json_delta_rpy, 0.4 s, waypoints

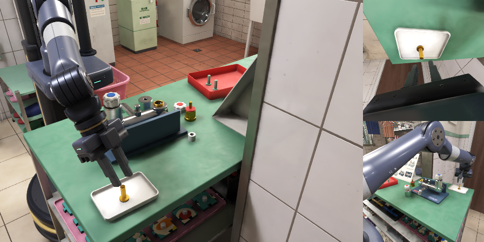R 796 -141 78, 45 16 -88, -33 94 1, 28. Base. Camera 1280 -358 552, -66 53 -54, 63 78 1

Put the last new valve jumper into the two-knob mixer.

{"arm": {"position": {"x": -0.8, "y": -0.8, "z": -38.1}}}
